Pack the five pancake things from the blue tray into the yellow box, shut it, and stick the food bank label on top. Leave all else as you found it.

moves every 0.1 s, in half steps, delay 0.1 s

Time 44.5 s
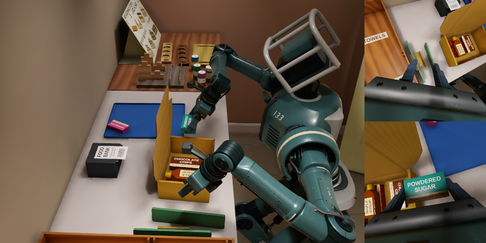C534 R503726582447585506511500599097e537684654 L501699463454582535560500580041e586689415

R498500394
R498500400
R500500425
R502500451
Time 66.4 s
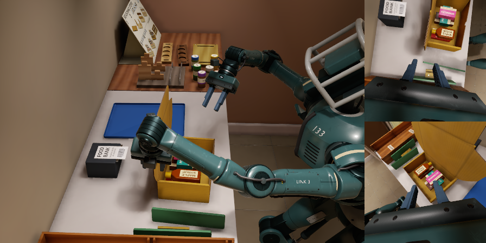C534 R520695566458568440418501557040e588690652 L477695482496589544599510489041e545682452

R418450540493476504500
R416450540493476504500
R415452537493478504500
R415456522493478504500
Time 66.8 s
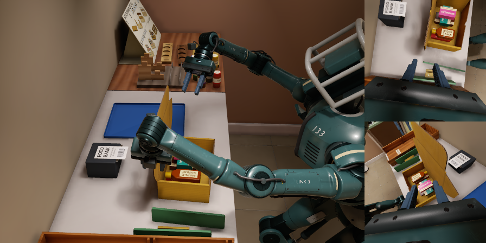C534 R502684575469563429409502541040e578689646 L477695482496590544599510489041e545682452

R418462504493480504500
R433470493495484504500 L500500500
R451480492499490503500
R474490498501496502500
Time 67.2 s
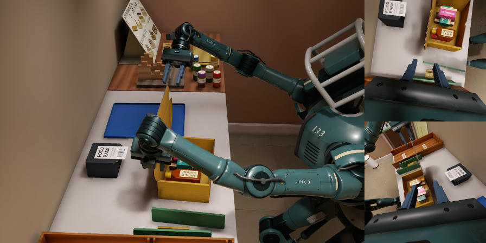C534 R486677576480559422404502527040e563683630 L477695482496590544599510489041e545682452

R492496500501500502500
hold
R500500500
hold
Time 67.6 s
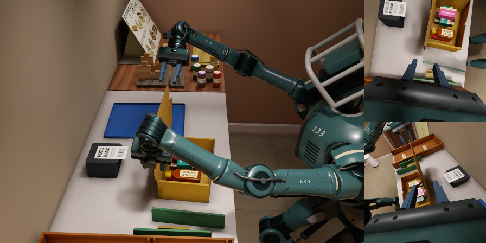C534 R484676576480559422403501526040e560680625 L477695482496589544599510489041e545682452

hold
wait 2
R499512484500494500500
R500526465500488500500
R501534456500486500500
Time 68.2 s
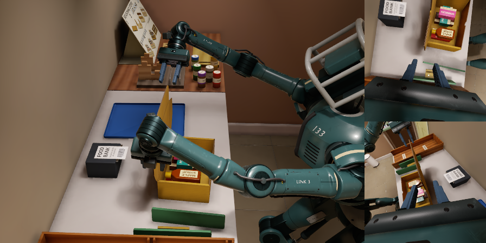C534 R484677574481559421403501524040e560681625 L477695482496589544599510489041e545682452

R502534453500484500500
R501526462500486500500
R502520472501490502460
R514512485503496516500
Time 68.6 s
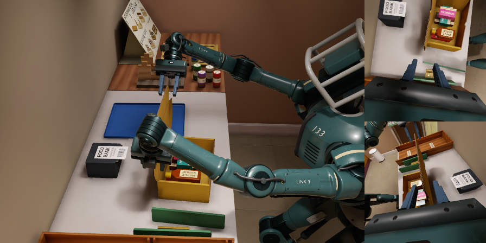C534 R484684565490559420401501513040e557684620 L477695482496589544599510489041e545682452

R527506494503500530500
R533502498502500535500
R532502496505500536500e540522557
R530504497505500536500e541518552
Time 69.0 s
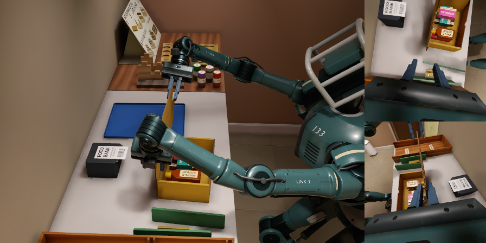C534 R489686562480558421402482511008e562690629 L477695482496589544599510489041e545682452

R527504498505500536500
R522504497505500536500
R520504498505500536500
R516506499505500538500
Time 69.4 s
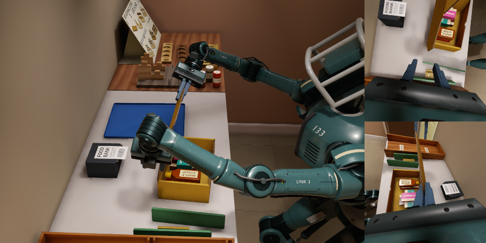C534 R495687562465553423411456510002e570694640 L477695482496589544599510489041e545682452

R512506498504500541500
R510506499504500539500
R510506499505500538500
R510508499505500536500
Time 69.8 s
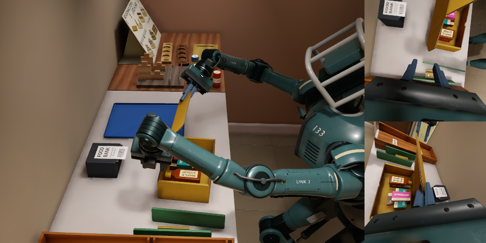C534 R499688561451543424427432508002e578698646 L477695482496589544599510489041e545682452

R508508500505500538500
R508510500504500539500
R508510500503500537500
R506512500505498536500
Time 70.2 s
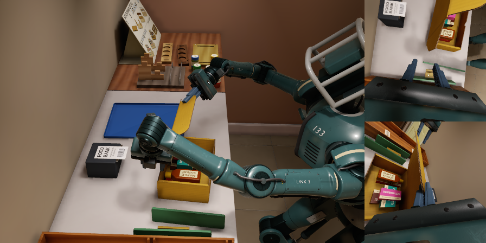C534 R501690561440530426449414506002e584702650 L477695482496589544599510489041e545682452

R504512501505498536500
R504512501505500536500
R504514499505500536500
R504514499505500536500
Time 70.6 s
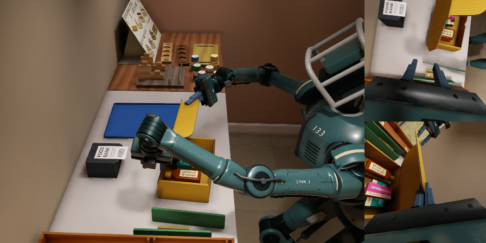C534 R502692561434515426476403503002e590706652 L477695482496589544599510489041e545682452

R504514499504500534500
R502516499504500534500
R500516500504500534500
R498516501504500532500e504492505
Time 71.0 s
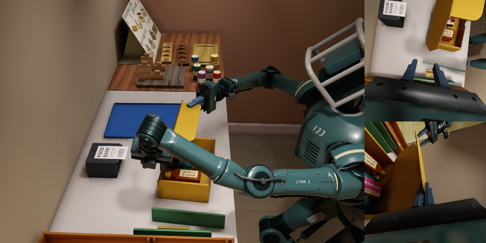C534 R504694561432498427504400499002e593710653 L477695482496589544599510489041e545682452

R498514501504500526500e500478508
R500512500502500514500
hold
hold
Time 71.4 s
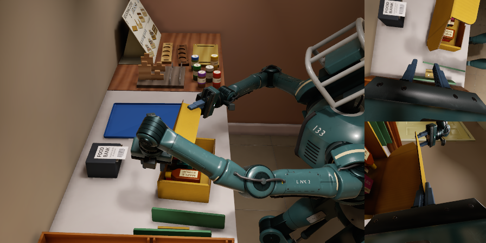C534 R504695561434486426524403497002e594709654 L477695482496589544599510489041e545682452

hold
R492500500497500482500 L501514518
R488496502496500466500 L502526535501502497500
R488494502494500460500 L502528533
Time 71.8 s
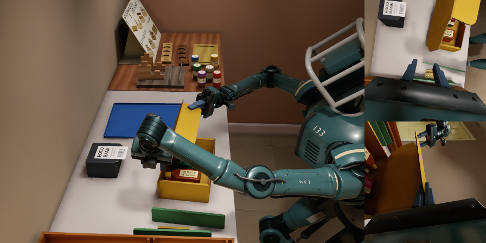C534 R504695561434488426520402498002e594709654 L477696483496590544599510489041e545683452

R490494501494500460538 L503520524499502498500
R490492501494500460500 L502510514
R490490501494500460500
R492490500495498462500
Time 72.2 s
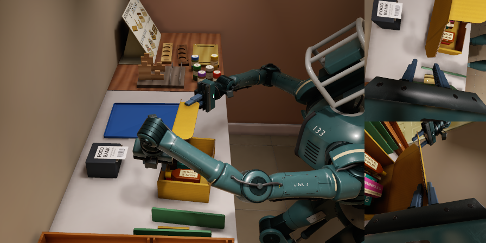C534 R501693561433506426490400501016e591706653 L478701489498590544599509488041e544687453

R490488501495498462500
R489488499495500462500
R488488502495500464500
R488488502497500463500
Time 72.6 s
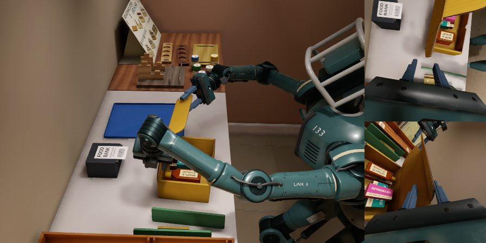C534 R499691561437523425461408504040e586703651 L478701489498590544599509488041e544687453

R489488505497500463500
R502482520496500468500
R516474537496500474500
R529466554498502480500
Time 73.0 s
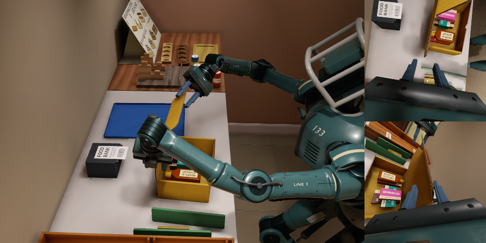C534 R498687563446537425438422506040e581699648 L478701489498590544599509488041e544687453

R531466561499502482500
R517486555505502475500
R499508544510506472500
R486528536515508468500
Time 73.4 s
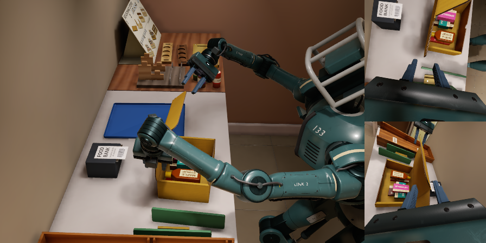C534 R503681576451546426426433507040e585695651 L478700489498590544599509488041e544687453

R478536532517508467500
R475538529517508467500
R475536529517508467500
R478536530517508467500
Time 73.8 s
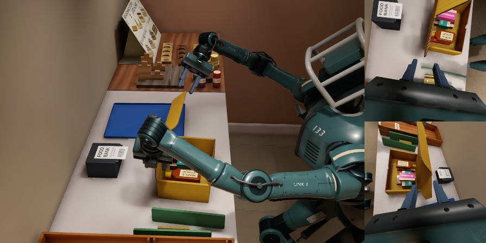C534 R499689583461566435412453505040e579691647 L478701489498590544599509488041e544687453

R478536530519510467500
R478536530520510469500
R480534529518508469500
R481532527516508472500
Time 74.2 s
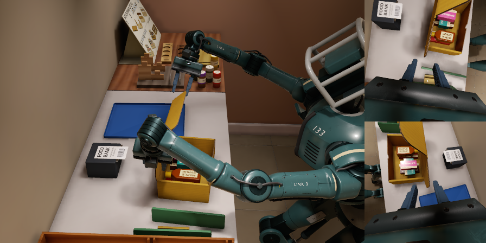C534 R494696590476582448403475507040e571686639 L478701489498590544599509488041e544687453

R484526522514506477500
R491514511509504487500
hold
hold
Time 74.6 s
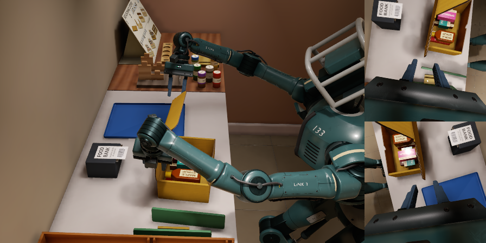C534 R491702594488590457401492509040e565683632 L478701489498590544599509488041e544687453

hold
hold
R499514484 L501514518
R498528467 L502528535
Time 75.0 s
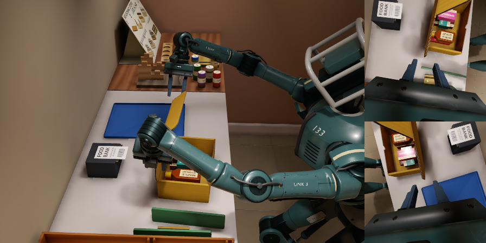C534 R491702594488590458401491510040e565683632 L478701489497590544599509488041e544687453

R495534458499502498500e497510497 L501534546501500497500
R495534456 L501534546
R497528463 L502528539
R498522473 L503520529
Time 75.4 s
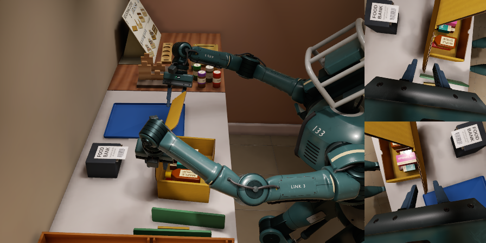C534 R490709585488590458401492510040e564686631 L478708499498589545599508487041e544692456

R500510485 L503512516
hold
R500500500
R501500502500502500460 L499500498500500500460
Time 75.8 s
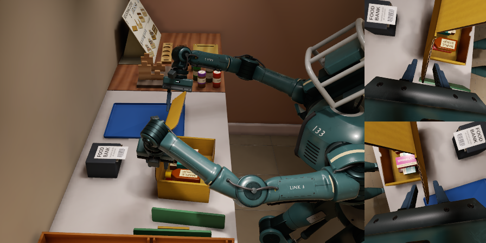C534 R490711582488590457401492511040e563687631 L478710502498589545599508487041e543695457

hold
R500500500500500500500
hold
hold
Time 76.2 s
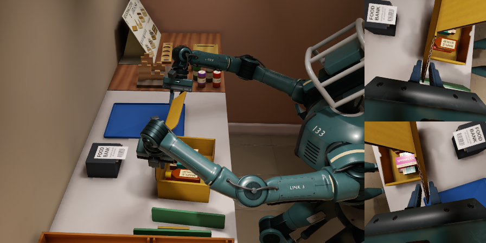C534 R490711582488590457401492511015e563687631 L478710502498589545599508487015e543694457

hold
hold
hold
R500500500500502500500 L500500500500498500500
R506502498498516501500 L506500500502484499500
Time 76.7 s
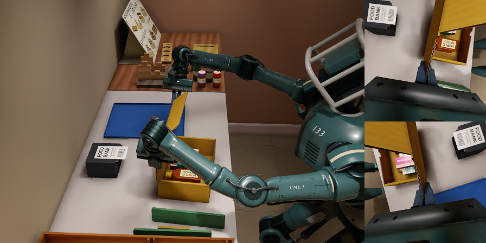C534 R490711582488590457401492511002e563687631 L478710502498589545599508487002e543694456

R510502497498530501500 L511500501502470499500
R513502496496536499500 L515500502504464499500
R513502496496536499500 L515500502504464499500
R513502494496536499500 L514500504504464499500e509534481
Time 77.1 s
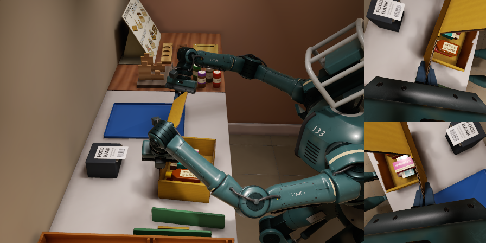C534 R492711582480589459405492530002e567688636 L480711502490589545599508507002e545700450

R511502495496536499500 L512500505503464497500
R510500493496538499500 L512500505503464497500
R510500491496538499500 L514500504504462499500
R510500491496536499500 L513498507504462499500
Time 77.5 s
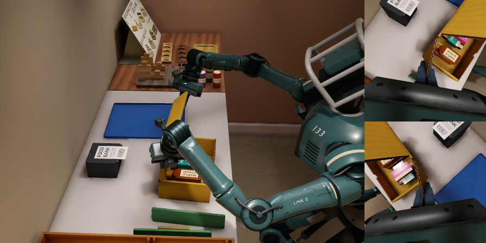C534 R494712581468588465417493556002e571688640 L483711502478588542594507534002e547706446

R510500491496536499500 L511498509504464499500
R509500489496536499500 L511500509504464499500
R509500489497538499500 L511500509504464499500
R509500487496538499500 L509500510503464497500
